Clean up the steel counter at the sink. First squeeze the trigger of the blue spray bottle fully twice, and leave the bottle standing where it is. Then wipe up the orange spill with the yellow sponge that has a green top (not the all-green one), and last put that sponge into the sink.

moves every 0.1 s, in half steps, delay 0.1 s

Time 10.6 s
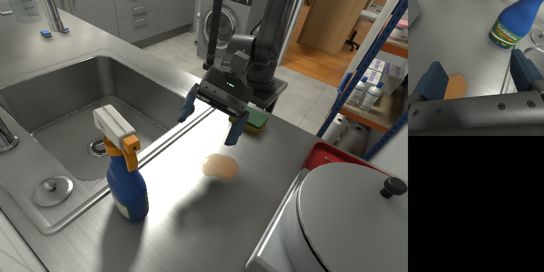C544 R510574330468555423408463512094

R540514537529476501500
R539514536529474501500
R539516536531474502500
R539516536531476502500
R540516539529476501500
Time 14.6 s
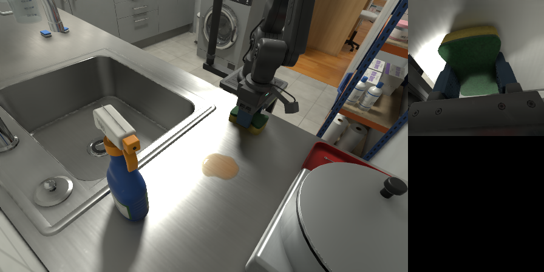C544 R542600373500600500440500420050

hold
R494478485500500500496
R487458464
R476464433
R465484408
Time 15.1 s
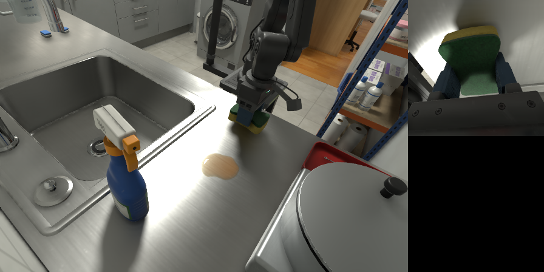C544 R540594368500600500440500420050

R461498396
R462506401
R470518420
R480526445
R490518473
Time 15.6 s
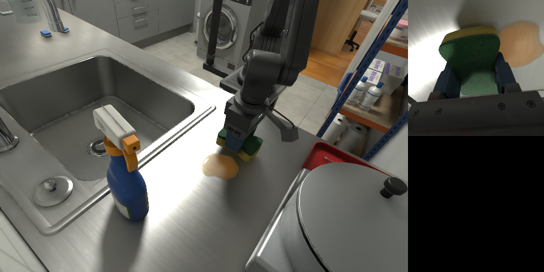C544 R531596344500600501440501420049

R496506492
hold
R500500500
R500502500
R500514500
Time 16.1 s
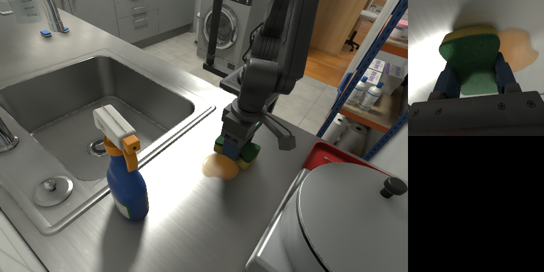C544 R530597342500600500440500420049

R499526497
R489520484
R475508466
R463504452
R458504444
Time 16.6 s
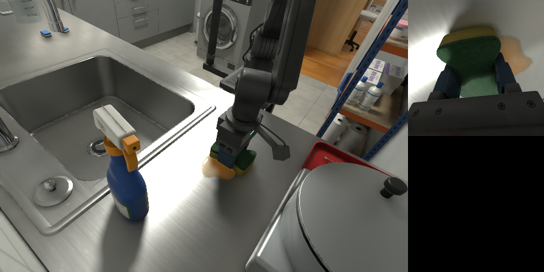C544 R527600337501600500440501420049

R455504441
R455504441
R458504448
R463504460
R467504485
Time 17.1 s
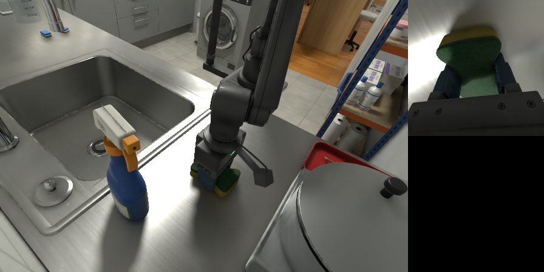C544 R516600323501600501440501420049

R475504511
R497504533
R520504547
R537504554
R544504559
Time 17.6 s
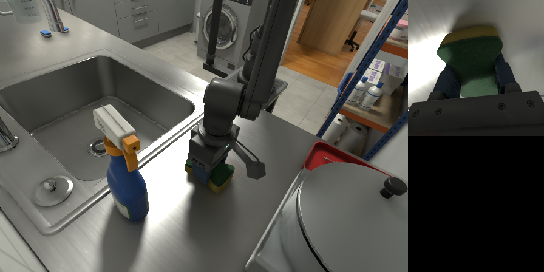C544 R515600329500600499440499420049

R545504561
R545504561
R537504553
R528504541
R517504525
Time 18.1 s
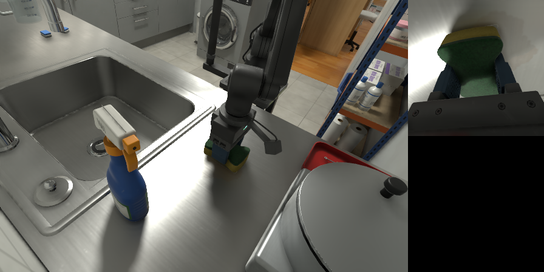C544 R525600342500600499440499420049

hold
hold
hold
R492480510
R477458518
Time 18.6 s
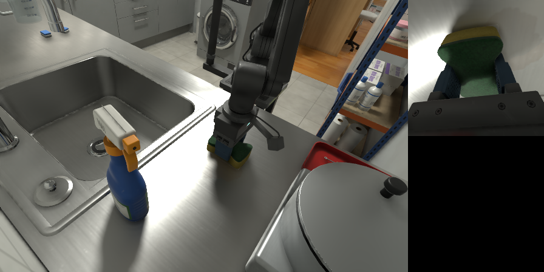C544 R526600345500600500440500420049

R456442525
R436442533
R422458544
R411480551
R409494552
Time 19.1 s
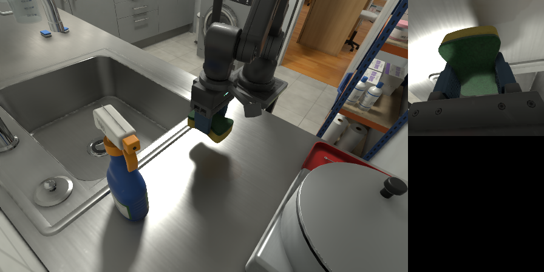C544 R511588354501600500440500420049

R407498551
R407500551
R406504553
R409512552
R412526549
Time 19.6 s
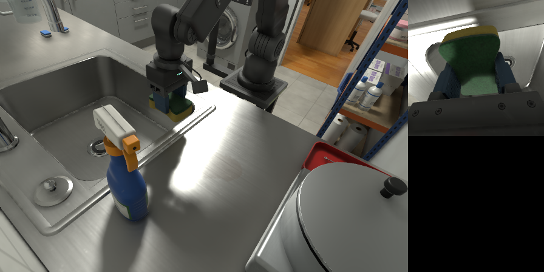C544 R486587368501600500440500420049

R420548543
R433568537
R451586526
R472600516
R487606506
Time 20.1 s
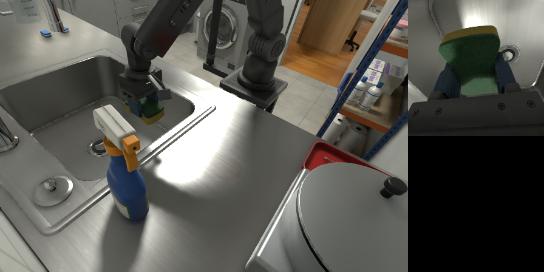C544 R469604377501600500440500420049

R495608503
R500606500
R500602500
R501588498
R500572500
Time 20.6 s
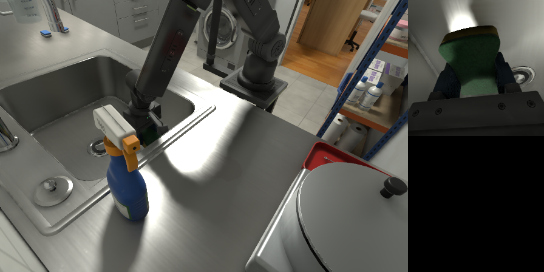C544 R468632378501600500440501420049

R500552500
R500536500
R500518500
R500506500
hold
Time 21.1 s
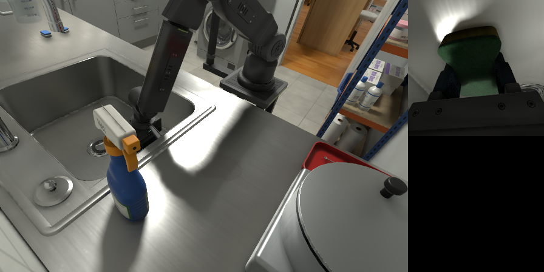C544 R468642378500600500440500420049

hold
R502502501500500500531
hold
hold
hold
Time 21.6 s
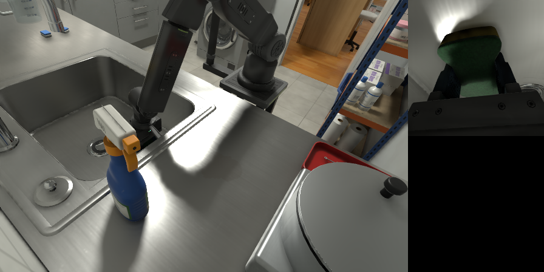C544 R468643378500600500440500420058

hold
hold
hold
hold
R500496500500500500514
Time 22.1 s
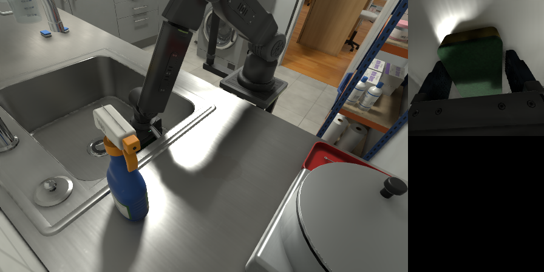C544 R468643378500600500440500420080

R500478500
R500454500
R500428500
R500412500
R500406500
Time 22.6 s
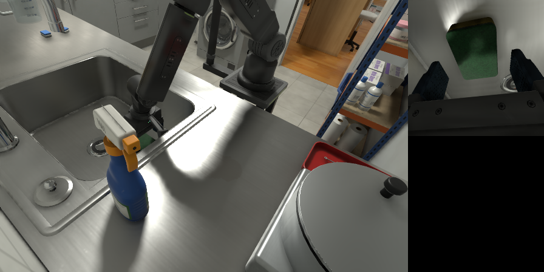C544 R468631378500600500440500420094

R500404500
R500404500
R500404500
R500406500
R500410500
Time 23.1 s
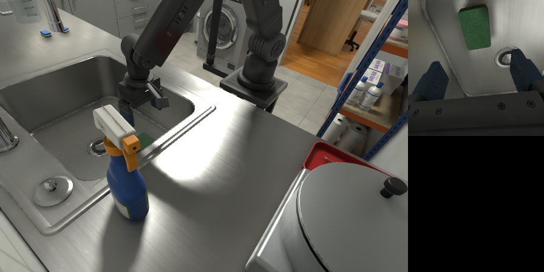C544 R468603378500600500440500420094

R500428500
R500448500
R500474500
hold
hold
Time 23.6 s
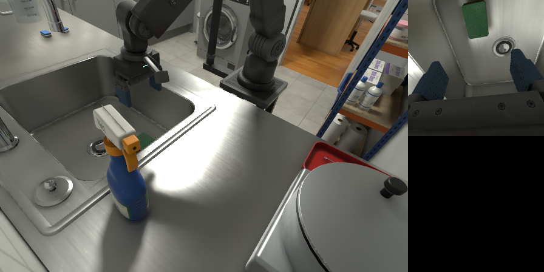C544 R468591378500600500440500420094

hold
hold
hold
hold
hold
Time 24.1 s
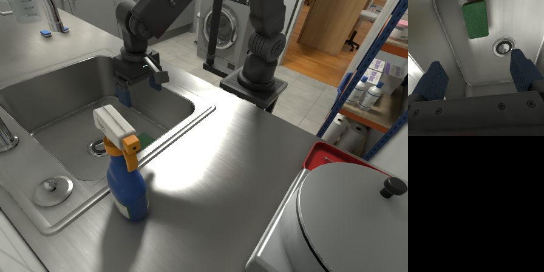C544 R468591378500600500440500420094

hold
hold
hold
hold
hold
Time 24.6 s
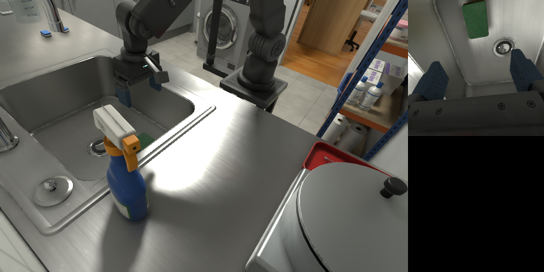C544 R468591378500600500440500420094

hold
hold
hold
hold
hold
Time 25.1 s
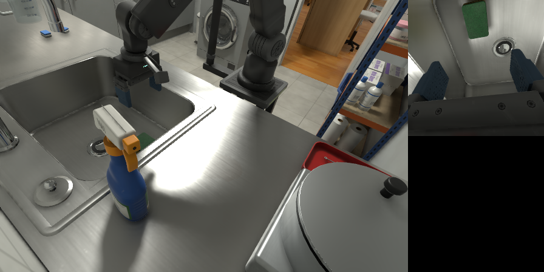C544 R468591378500600500440500420094

done
